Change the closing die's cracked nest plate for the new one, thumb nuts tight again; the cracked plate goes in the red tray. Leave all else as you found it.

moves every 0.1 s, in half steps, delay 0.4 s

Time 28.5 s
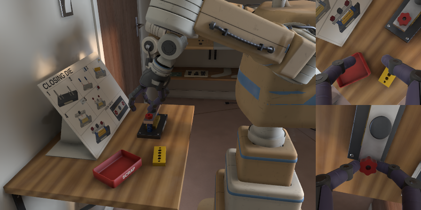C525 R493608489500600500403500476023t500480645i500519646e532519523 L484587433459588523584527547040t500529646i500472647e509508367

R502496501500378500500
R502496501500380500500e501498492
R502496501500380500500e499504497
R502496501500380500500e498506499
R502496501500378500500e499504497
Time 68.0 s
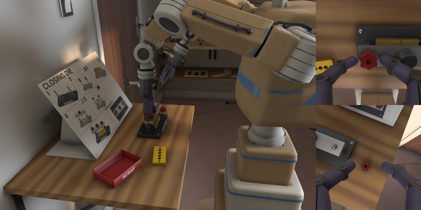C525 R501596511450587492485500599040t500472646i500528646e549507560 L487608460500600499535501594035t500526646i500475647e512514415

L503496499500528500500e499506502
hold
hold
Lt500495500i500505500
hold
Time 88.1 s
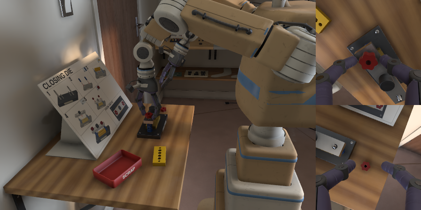C525 R501596511450587492485500599040t500472646i500528646e549507560 L487607460500600500435500576035t500526646i500474647e512514415

L501498498502616501500e498504499
L502498496500616500500
L503498497500608500500
L503496499500568500500e505496504
hold
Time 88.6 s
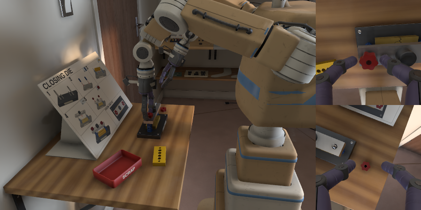C525 R501596511450587492485500599040t500472646i500528646e549507560 L487607460500600500541500591035t500526646i500474647e512514415

hold
L502498496500500500500
hold
hold
Lt500494500i500506500
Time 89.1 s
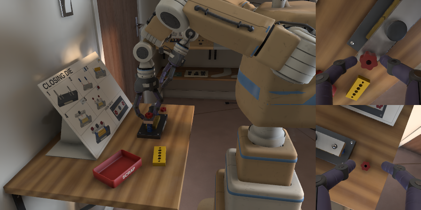C525 R501596511451587492485500599040t500472646i500528646e549507560 L487607460500600500587500550035t500526646i500474647e513512416

Lt500499500i500503500
Lt500495499i500508498
Lt500501500i500505500
hold
Lt500499500i500501500
Lt500494499i500506498
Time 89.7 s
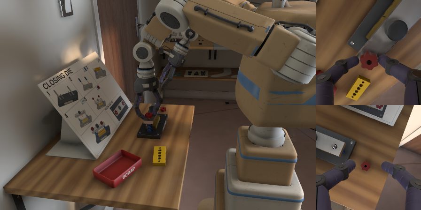C525 R501596511450587492485500599040t500472646i500528646e549507560 L487607460500600500587500549028t500523646i500479646e513512416

Lt500493498i500508497
L503498497500492500500
L503498497502452501500t500493498i500510497
L503496497502410501500
L503496499500388500500
L503498499500382500500
L503498499500380500500
L503496497500382500500
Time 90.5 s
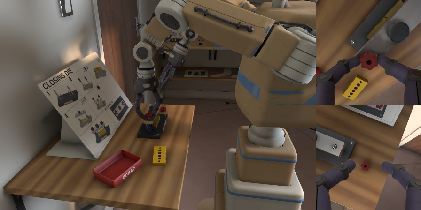C525 R501596511450587492485500599040t500472646i500528646e549507560 L487607460500600500574500568025t500522646i500481646e512514414

L503496497500382500500
L503498499500380500500e498510504
L503498499499380502500
L503496499499380502500e503500508
L502498496500382500500e504494506
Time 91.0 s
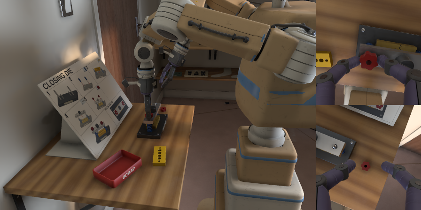C525 R501596511450587492485500599040t500472646i500528646e549507560 L487607460500600500477500597025t500522646i500480646e509520413

L501498498500380500500
L501496498500382500500e500506504
L502498496500382500500e501500503
L502498496500382500500e502500505
L501496498500380500500e502500505
